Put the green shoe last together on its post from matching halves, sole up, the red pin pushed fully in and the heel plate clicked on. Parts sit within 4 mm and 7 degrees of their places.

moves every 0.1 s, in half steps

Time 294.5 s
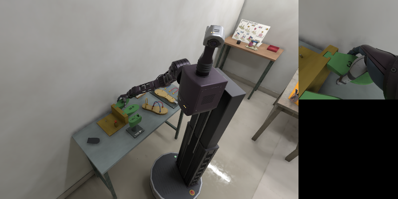C544 R448768506470591470429500570075t513495604i520581605m506585605r492534556l482533550e536696495

Ri500495500
Rt500505500i500501500m500495500
Rt500503500i500499500m499500500
Rt500512501i499493501m500496500r500500499l500500499
Rt500522500i499488501m500491500r500500497l500500498
Rt501527499i499486501m500487500
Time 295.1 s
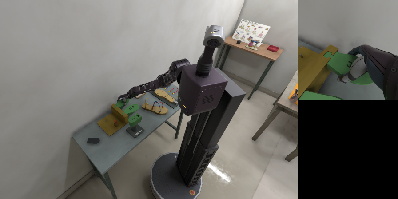C544 R448768506470591470429500570066t513501604i520578605m505581605r492534554l482533549e536696495

R502498500i499487500m500487499r500500498l501500498
R502490500t501527498i499486500r500500498l501500498
R502482500r500500498
R502468500r500500498l500500498
R502456500
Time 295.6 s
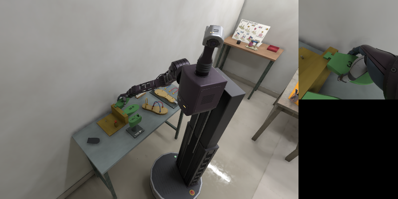C544 R448765506471591470429500570065t513501605i520578605m506581605r492534551l483533546e537695496

R502440500r500500498l500500498
R502428500
R502422500r499500498l500501499
R501428498e515470533
R501446496e507474527
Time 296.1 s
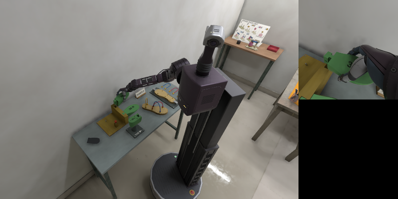C544 R448749506470591470429500570065t512502605i520578605m506581605r491534549l482533544e542690503

R501462496t502526498m500487499r500501499l500501499
R501480498
R500490498
hold
hold
R511496493t503526498r500501499l500501499
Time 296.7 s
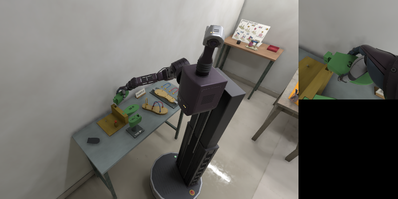C544 R448746506470591470429500570065t512502605i520578605m506581605r492535548l482534543e543687505

R524494488
R545492476
R564488467
R582488456
R591486454502500500500
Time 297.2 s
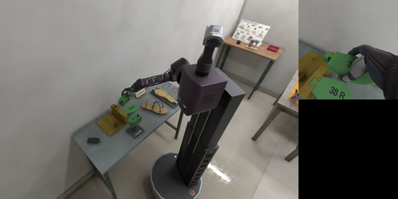C544 R462744499470591470429500570065t513502605i520578605m506581605r492535547l482535542e555689504

R595486451
R592486450501500498500e586496480
R589490446e580496475
R586492441501500498500e578498466
R582494434e577502453
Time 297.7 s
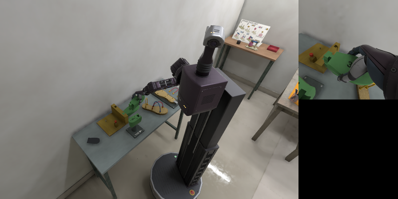C544 R484741487471592472429500571065t513502605i520578605m506581605r492535547l482535542e577689498

R577494429e570502449
R566498427501500498500e560504445
R555500432e550506446
R538500447e535504458
R522500465500500500500e522502474
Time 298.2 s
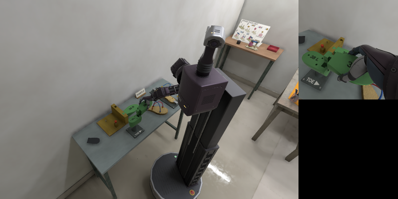C544 R498741472472592473429500571065t513502605i520578605m506581605r492535547l482535542e592691484

R510500483e508500490
Re501498498
hold
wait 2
R497500497t501526498r500501500
R497504497501498498500
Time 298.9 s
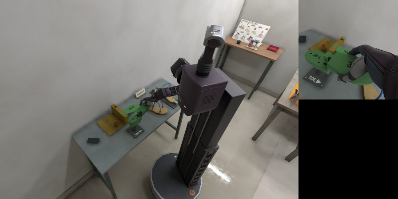C544 R499742471472592472429500571065t513502605i520578605m506581605r492536547l482535542e593691483

R497508495
R495508495
R495508495502500500500
R497508497
R499510496502498500500
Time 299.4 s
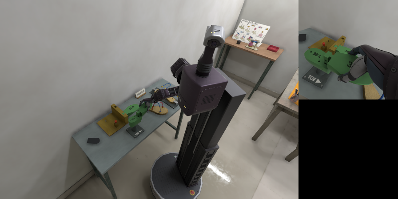C544 R498744470473593473429500570065t513502605i520578605m506581605r492536547l482535542e591692482

R500512498
R500510498
R500508498
R499506496
hold
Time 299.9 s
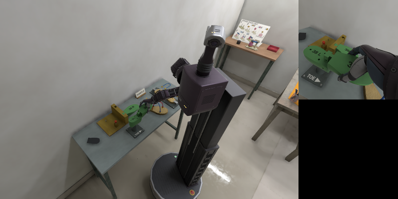C544 R498747471473593473428500570065t512502605i520578605m505581605r492536547l482535542e591692482

hold
hold
R499502496
R499504496501502498500
R499506496
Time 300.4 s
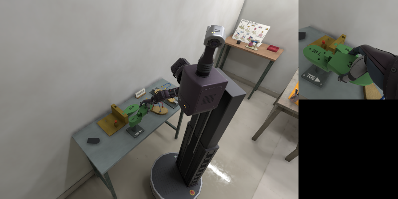C544 R498747471474593474429500570065t512502605i520578605m505581605r492536547l482535542e591693481

R499506496504502499500
hold
hold
hold
R497504497t502520500i500490501m499490500
Rt501507500i500497500m500497500
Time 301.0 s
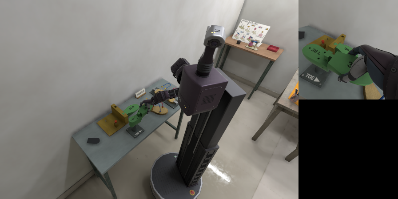C544 R498748471474593475429499570065t512502605i520578605m505581605r492536547l482535542e591693480

Rt500499500i500501500m500501500
Rt500497500i500503500m500503500
Rt500495500i500505500m500505500
R499498496t501489499i500507500m500508500r500498502l500499503
Rt501491499m500505500r500497503
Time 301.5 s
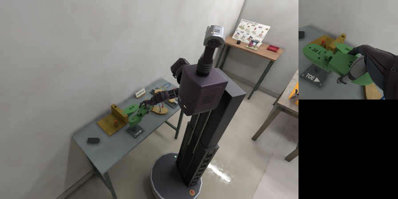C544 R498748470474593475429499570079t512494604i520585605m505587606r492536547l482535543e591694480

Ri500504499r500498506l501498505
Rt500499500l500499502
Rr500500503l501498503
Rr500500502
Rr500500502
